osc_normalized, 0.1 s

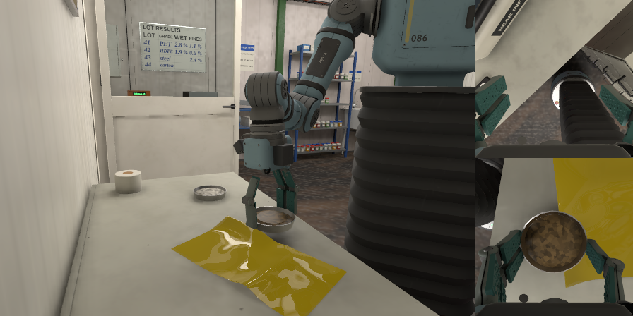R 421 -290 48, 2 8 -100, 91 -42 -1, 87. L 552 212 200, 0 0 -100, 0 -100 0, 120. Camera 931 -146 275, -90 -38 -22, -39 92 2

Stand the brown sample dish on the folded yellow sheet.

[0.116, 0.058, -0.001, 0.000, 0.000, 0.000, -0.33, 0.000, 0.000, 0.000, 0.000, 0.000, 0.000, -1.00]
